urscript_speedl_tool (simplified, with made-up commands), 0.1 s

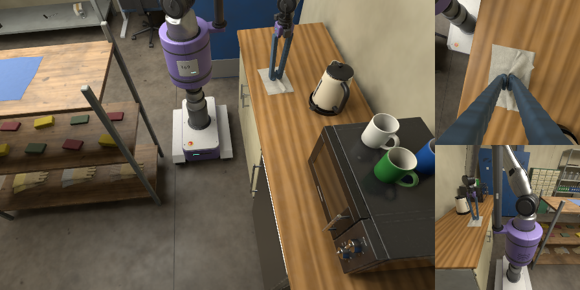R 271 992 1124, -1 100 0, 98 1 22, 2. Camera 1933, -4 83 56, 100 5 0

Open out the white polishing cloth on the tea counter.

speedl(in_tool([-0.006, -0.003, 0.006, 0.00, 0.00, 0.00]), a=5)
rq_move(234)
